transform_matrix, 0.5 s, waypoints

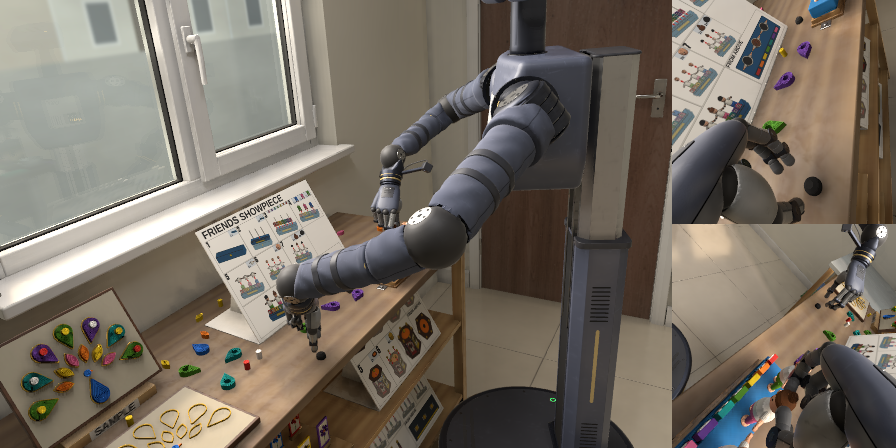R 373 -149 852, 0 2 -100, 13 99 2, 5, tips 18 33 103, 18 62 106, 6 45 63, -10 43 56, -22 42 51. L 512 279 788, 0 0 -100, -26 97 0, 32, tips 14 -23 125, 24 -71 125, 6 -70 125, -10 -40 66, -21 -39 60. Base. Camera 210 1237 1443, 21 -91 -36, -98 -19 -10
right matrix: -0.991 0.132 -0.002 0.373 0.132 0.991 0.018 -0.149 0.004 0.018 -1.000 0.852; gripper: 0.005; thumb: 0.018 0.033 0.103; index: 0.018 0.062 0.106; middle: 0.006 0.045 0.063; ring: -0.010 0.043 0.056; little: -0.022 0.042 0.051
left matrix: -0.966 -0.260 -0.002 0.512 -0.260 0.966 0.000 0.279 0.002 0.000 -1.000 0.788; gripper: 0.032; thumb: 0.014 -0.023 0.125; index: 0.024 -0.071 0.125; middle: 0.006 -0.070 0.125; ring: -0.010 -0.040 0.066; little: -0.021 -0.039 0.060
base: 0.000 0.000 0.000

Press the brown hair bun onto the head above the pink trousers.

right matrix: -0.991 0.132 -0.008 0.372 0.132 0.991 0.008 -0.150 0.009 0.007 -1.000 0.851; gripper: 0.000; thumb: 0.019 0.046 0.099; index: 0.020 0.049 0.100; middle: 0.006 0.044 0.063; little: -0.022 0.042 0.050
left matrix: -0.966 -0.260 -0.004 0.514 -0.260 0.966 0.000 0.279 0.004 0.001 -1.000 0.787; gripper: 0.033; thumb: 0.015 -0.023 0.125; little: -0.021 -0.039 0.059
